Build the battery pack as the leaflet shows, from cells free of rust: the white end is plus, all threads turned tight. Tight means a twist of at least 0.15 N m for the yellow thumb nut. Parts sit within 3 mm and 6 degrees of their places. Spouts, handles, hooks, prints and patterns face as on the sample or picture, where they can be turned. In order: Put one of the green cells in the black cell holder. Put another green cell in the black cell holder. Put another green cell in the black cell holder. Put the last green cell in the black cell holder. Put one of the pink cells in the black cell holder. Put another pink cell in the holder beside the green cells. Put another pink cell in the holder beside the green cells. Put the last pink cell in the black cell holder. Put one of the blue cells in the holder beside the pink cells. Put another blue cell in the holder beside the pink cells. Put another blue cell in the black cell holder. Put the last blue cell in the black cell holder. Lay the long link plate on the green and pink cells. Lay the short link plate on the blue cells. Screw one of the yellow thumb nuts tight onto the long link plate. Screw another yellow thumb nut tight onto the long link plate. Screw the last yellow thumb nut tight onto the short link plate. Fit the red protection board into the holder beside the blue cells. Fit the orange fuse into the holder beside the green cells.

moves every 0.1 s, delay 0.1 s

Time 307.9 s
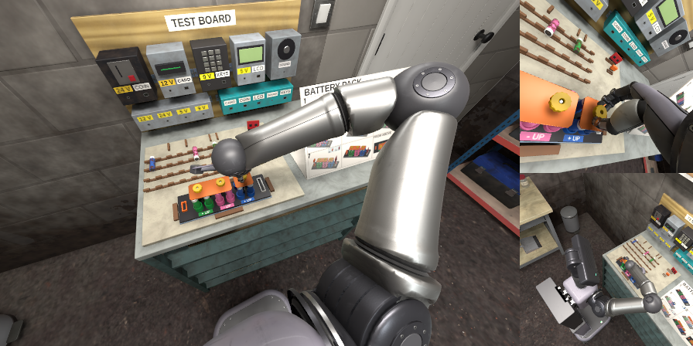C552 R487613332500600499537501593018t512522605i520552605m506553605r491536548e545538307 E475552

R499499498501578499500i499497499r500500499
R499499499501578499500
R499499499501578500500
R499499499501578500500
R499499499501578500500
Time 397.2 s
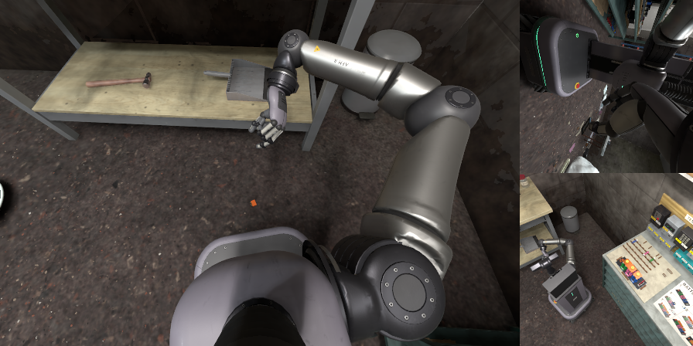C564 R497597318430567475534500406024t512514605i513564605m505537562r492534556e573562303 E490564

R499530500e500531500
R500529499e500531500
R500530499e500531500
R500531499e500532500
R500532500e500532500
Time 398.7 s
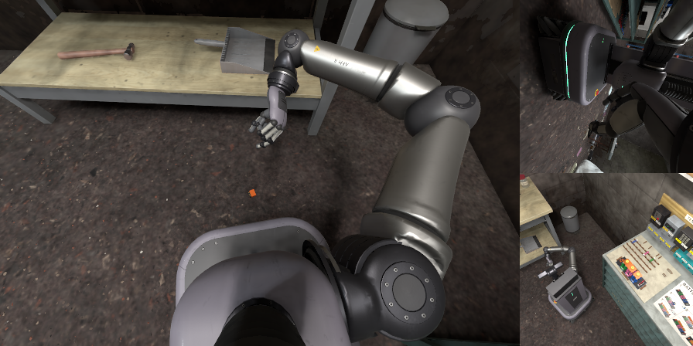C564 R497597318430567475534500406024t512514605i513564605m505537562r492534556e573562303 E490564

R499529500e500530500
R500528499e500529500
R500529499e500530500
R500528499e500530500
R500526500e500529500
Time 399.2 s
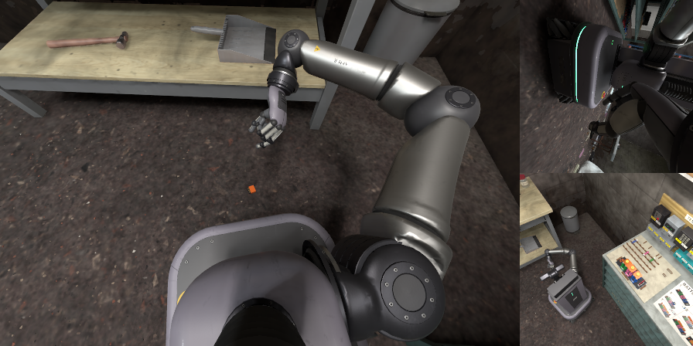C564 R497597318430567475534500406024t512514605i513564605m505537562r492534556e573562303 E490564

R500522500e500526500
R500517500e500521500
R500512500e500515500
R499507500
hold
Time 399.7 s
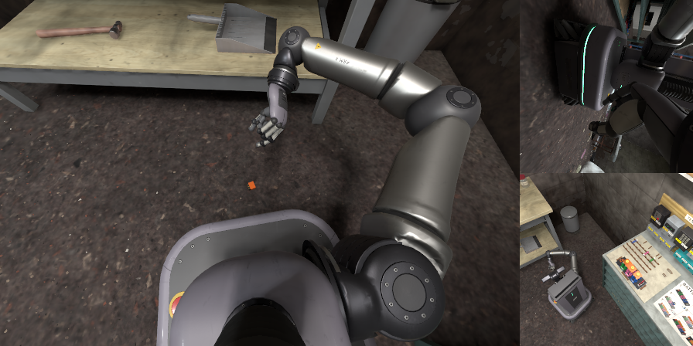C564 R497595318430567475534500406024t512514605i513564605m505537562r492534556e573563303 E490564

hold
hold
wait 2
R499522499
R498543499
R497562499500499500500
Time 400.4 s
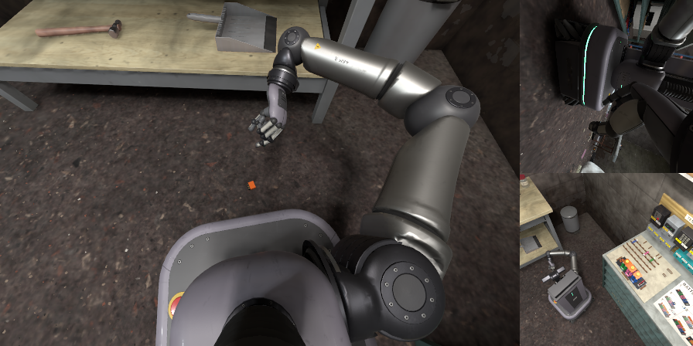C564 R497596318430567475534500406024t512514605i513564605m505537562r492534556e573564303 E490564

R497569499
R497572498
R497573498500499500500
R496573498
R496573499501499499500
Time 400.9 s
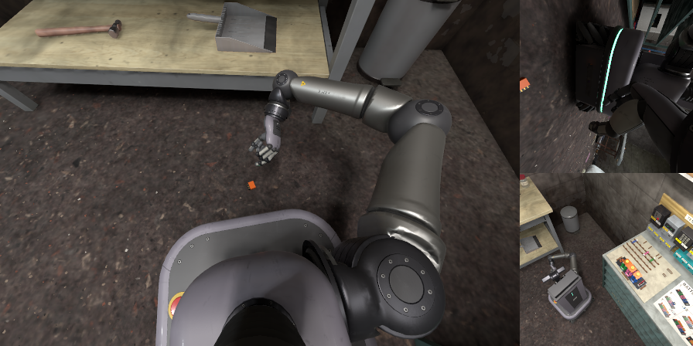C564 R496624317430566474535500406024t512514605i513564605m505537562r492534556e570575306 E490564

R496573499501499499500
R497573499
R497573498501499500500
R497569498
R497550498501499500500
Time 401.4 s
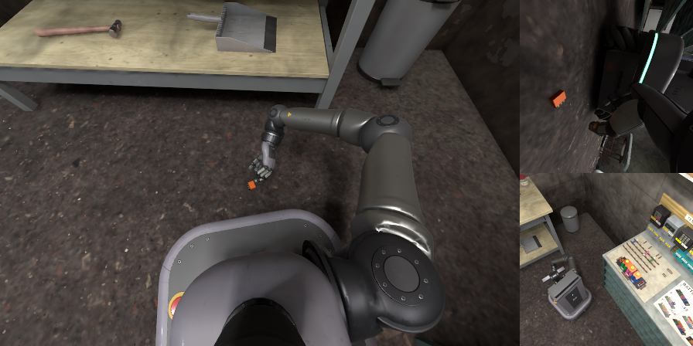C564 R495650317431567473536500407024t512514605i513564605m505537562r492534556e564586307 E490564

R499529499
hold
R500504500
hold
hold
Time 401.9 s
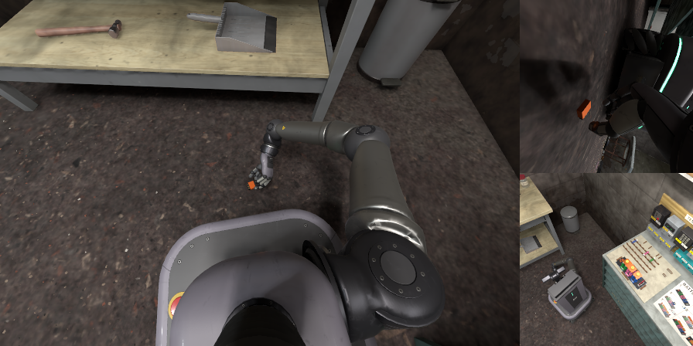C564 R494663317431567473537500407024t512514605i513564605m505537562r492534556e559592308 E490564

hold
hold
R500499501
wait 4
R500505501
R500510501
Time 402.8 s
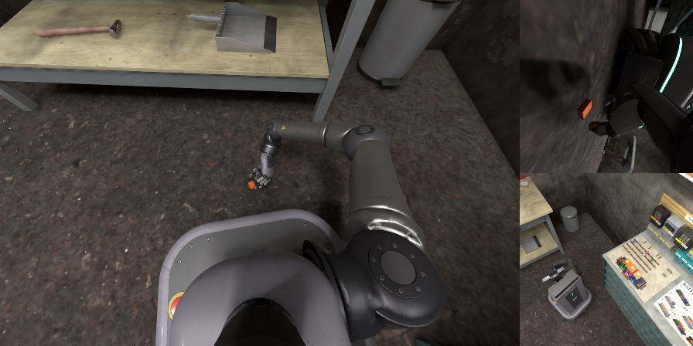C564 R494663317431567473537501407024t512514605i513564605m505537562r492534556e559592308 E490564

R500515501
R500517500
R500516500
R501513500
R500508500
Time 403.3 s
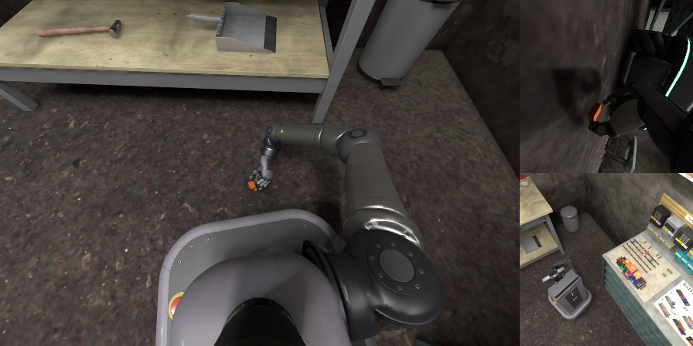C564 R494668317431567473537500407024t512514605i513564605m505537562r492534556e556595307 E490564

hold
hold
Rt501506500i500496500
Ri500495500
Rt500506500i500495500
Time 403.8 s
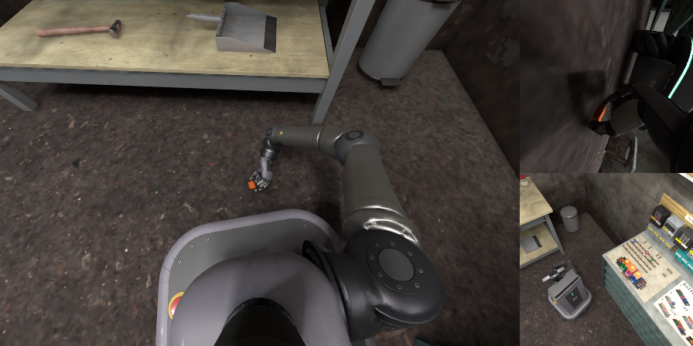C564 R494670317431567473537500407018t513518605i513561605m505537562r492534556e555596307 E490564

Rt500505500i500495500
Rt500505500i500495500
Rt500503499i500497499
Rt501507498i501493498m500500498r500500498
Rt501510497i502490497m500500497
Rr500500497
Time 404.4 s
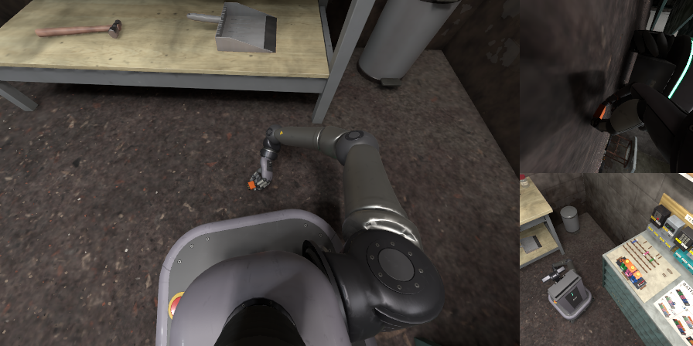C564 R494670317431567473537500407014t513521605i513559605m506537562r492534555e555596307 E490564

Rt501510498i501490498m500500497
Rr500500498
Rm500500497r500500498
hold
R500498500m500500497r500500498
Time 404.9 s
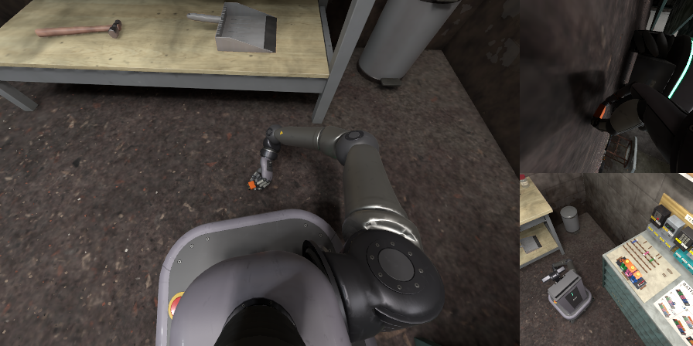C564 R494670317431567473537500407013t513521604i513558605m506537556r492534551e555596307 E490564

R500496500
R500494500m500500498r500500498
R500491500
R500483500
R500474500500500499500m500501499r500501499
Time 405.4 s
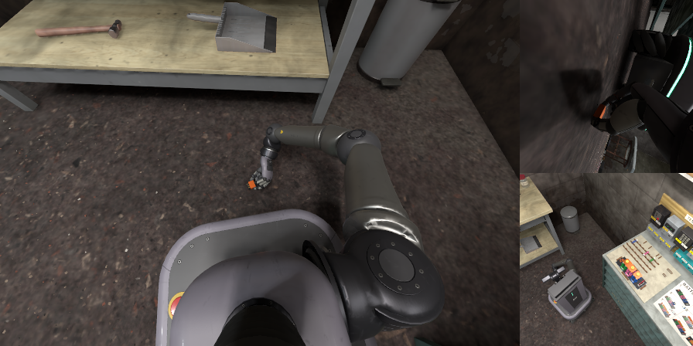C564 R494668317431567473537501407013t513521604i513558605m506537554r492534549e557595307 E490564

R502465500501500495500
R505461500502501490500
R507461499503503484500r500501499
R509463498504504479500
R510465498505505476500
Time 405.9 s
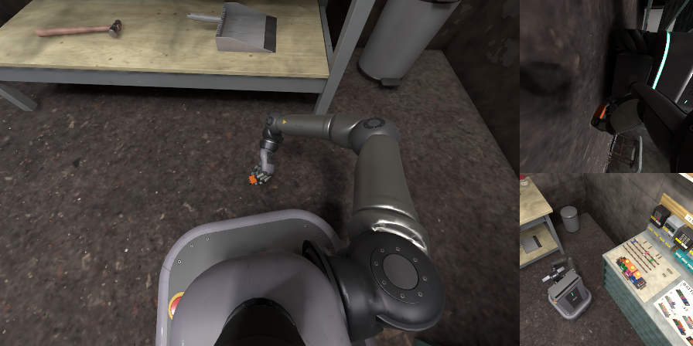C564 R496656317438575476535499406014t513521604i513558605m506538553r492535548e561587308 E490564

R511467498506505474500
R511469498506505474500
R511471498506505474500
R511471498506505474500e496472501
R511472498506505474500e494474501
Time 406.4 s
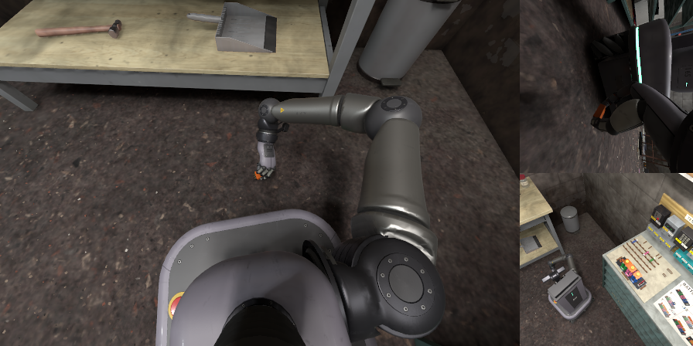C564 R501644317465592485528495404014t513521604i513558605m506538553r492536547e562574309 E490564

R510472498506505474500
R510472498506506474500
R510472498506506474500
R510473498506505473500
R510473499506505474500
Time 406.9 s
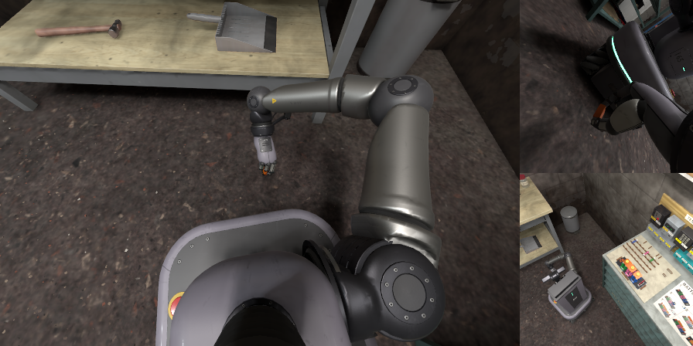C564 R506633316501600495518495402014t513521604i513558605m506538553r492536547e558562310 E490564

R510473499506505473500
R510473498506505474500
R510473498506505474500
R510474498506505474500
R510475499506505475500
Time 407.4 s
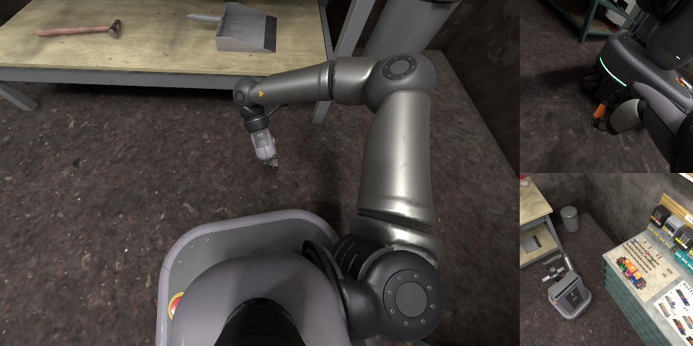C564 R511623316535594501510498401014t513521604i513558605m506538553r492536547e551553309 E490564

R507482499504504481500
R504489499
R502495500
hold
R500499500
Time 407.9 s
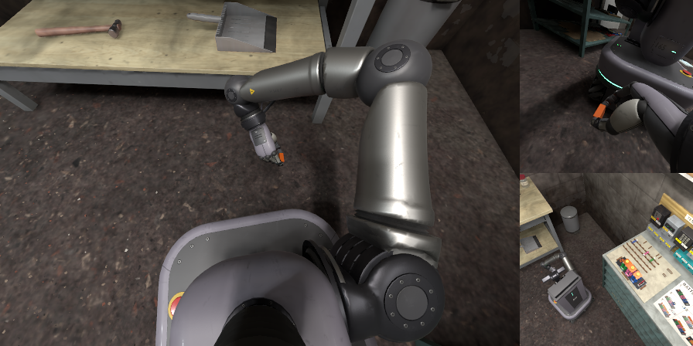C564 R514618316550587503506500400014t513521604i513558605m506538553r492536547e547550309 E490564

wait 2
R500498500
R500495500e501497500
R500490500e501492500
R500485500e501487500
R500481500e500482500
R500477500e500478500
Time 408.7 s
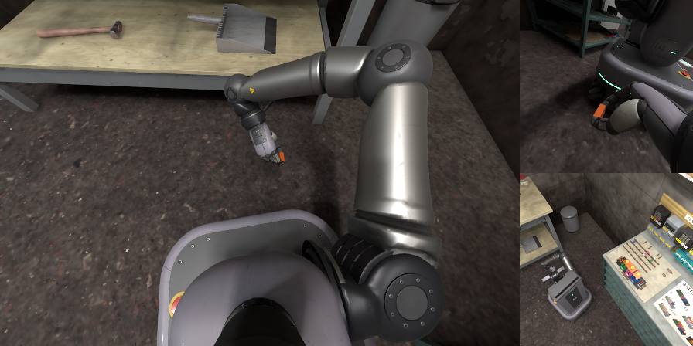C564 R514617316550587503506500400014t513521604i513558605m506538553r492536547e547550309 E490564

R500472500e500474500
R500468499e501470499
R500467499e501469499
R500467499e501469499
R499468500e500470500
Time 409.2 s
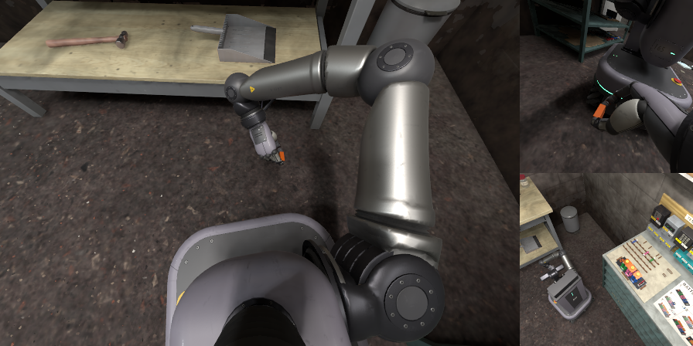C564 R514616316550587503506500400014t513521604i513558605m506538553r492536547e548550309 E490564

R499468500e500469500
R499469500e500469500
R500469500e500469500
R500469500e500470500
R500469500e501470500
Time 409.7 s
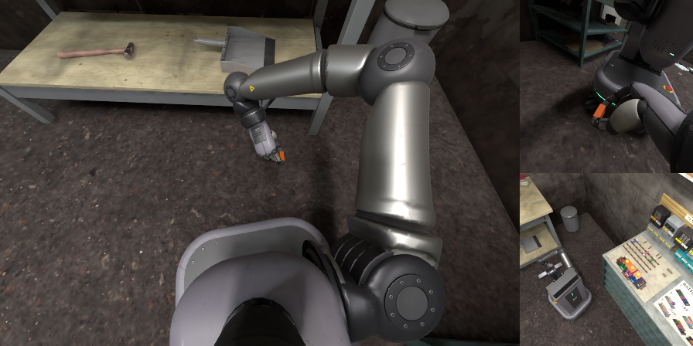C564 R514616316550587503506500400014t513521604i513558605m506538553r492536547e547550309 E490564

R500468500e500469500
R500468500e500468500
R500469499t500510498r500501499e500469500
R500469499e500469500
R500470499e500470500
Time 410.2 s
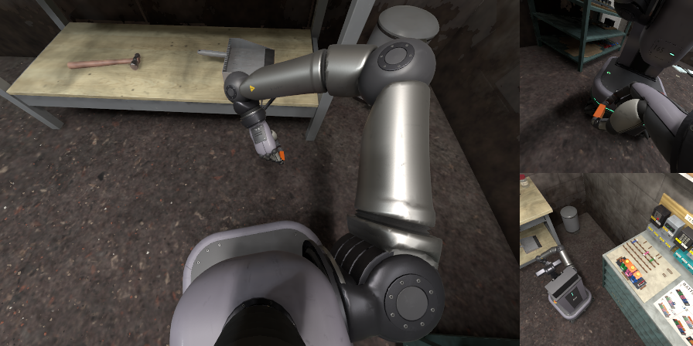C564 R514616316550587503506500400014t513521605i513558605m506538553r492536547e548550309 E490564

R500470500e500470500
R500469500e500470500
R499469500e500470500
R499470500e500470500
R499469500e500470500
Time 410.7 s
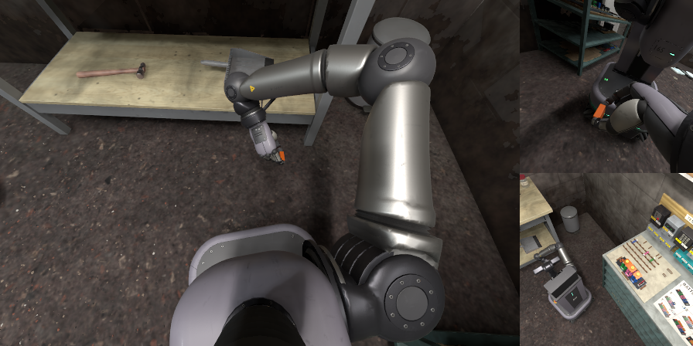C564 R514616316550587503506500400014t512521605i513558605m506538553r492537546e548550309 E490564

R500470500e500470500
R500468499e501469500
R500468499e501469500
R500467499e500468500
R500468500e500468500
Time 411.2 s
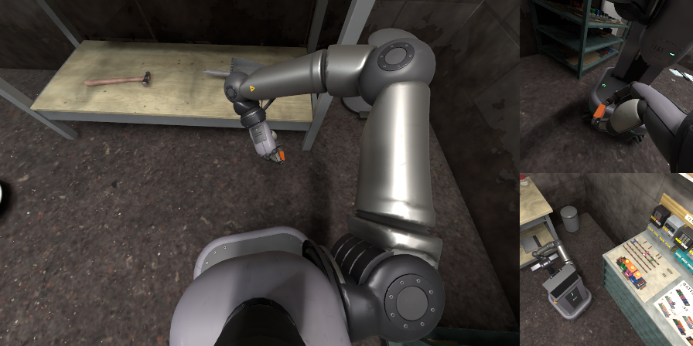C564 R514616316550587503506500400014t512521605i513558605m506538553r492537546e548550309 E490564

R500468500e500468500
R499469500e500469500
R499468499e500469500
R499469499e500469500
R500467499e500468500
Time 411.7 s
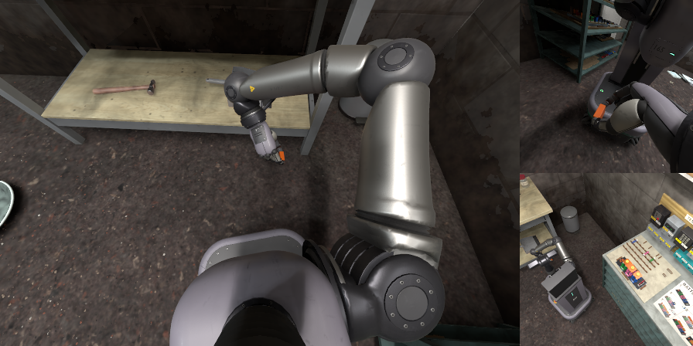C564 R514616316550587503506500400014t512521605i513558605m506538553r492537546e548550309 E490564

R500468500e500468500
R500468500e500468500
R500468500e500469500
R499469499e500469500
R499470499e500470500
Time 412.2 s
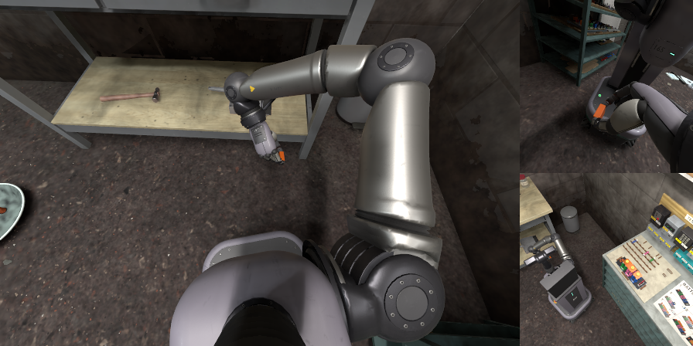C564 R514616316550587503506500400014t512521605i513558605m506538553r492537546e548550309 E490564

R499472499e500471500
R500475500e499473501
R500479500e499477501
R500484500e500482501
R499489499
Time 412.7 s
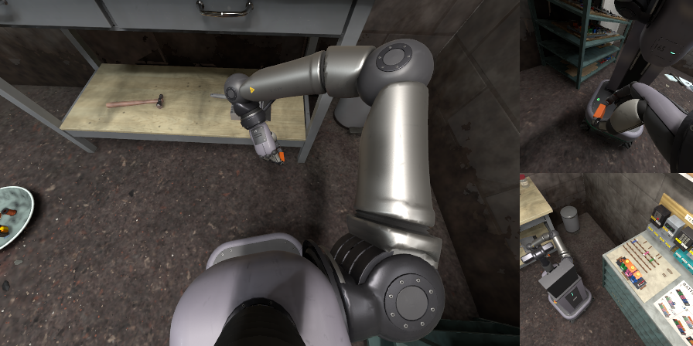C564 R514617316550587503506500400014t512521605i513558605m506538553r492537546e547550309 E490564

R499493499
hold
hold
hold
hold
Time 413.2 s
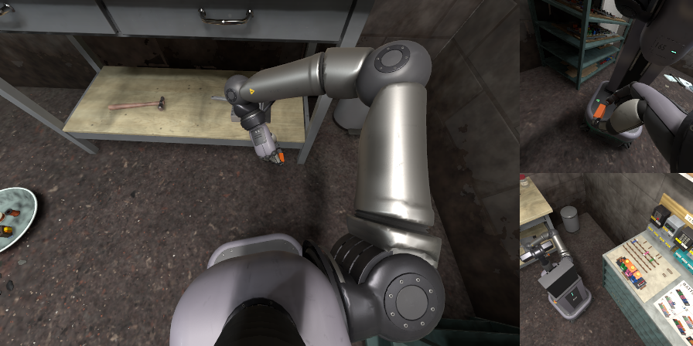C564 R514618316550587503506500400014t512521605i513558605m506538553r492537546e547551309 E490564

hold
R500497500
R500494500e500494500
R500489500e500490500
R500485499e500485500
R500481499e500481500
R500476499e500476500
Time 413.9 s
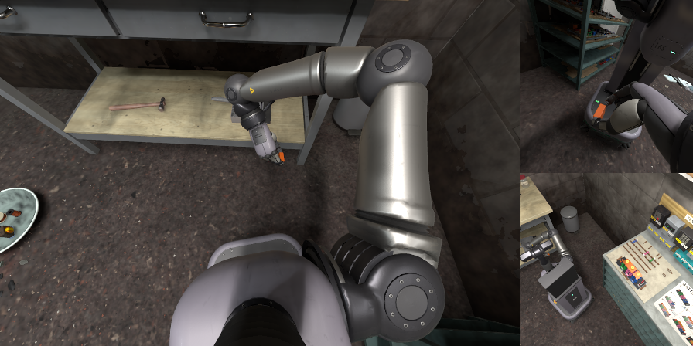C564 R514618316550587503506500400014t512521605i513558605m506538553r492537546e547550309 E490564

R499471500e500472500
R499467500e500469500
R499464500e501467499
R500463499e501466499
R500464499e501467499
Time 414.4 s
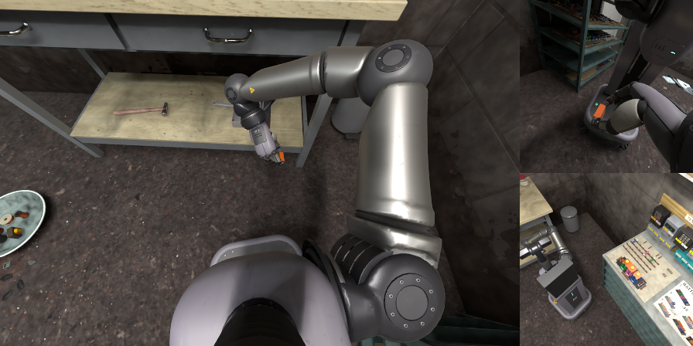C564 R514617316550587503506500400014t512521605i513558605m506538553r492537546e547549309 E490564

R500466499e501468499
R499470499e500470500
R499469499e500470500
R499469499e500470500
R500469500e500470500
